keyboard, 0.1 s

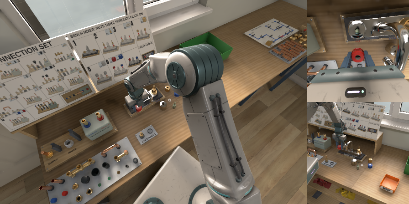R -87 694 399, -1 100 0, 84 1 55, 37. Base. Head 41 58. Camera 797, 0 85 53, 100 0 0

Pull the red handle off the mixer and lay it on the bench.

> d3 f20 s5 x10
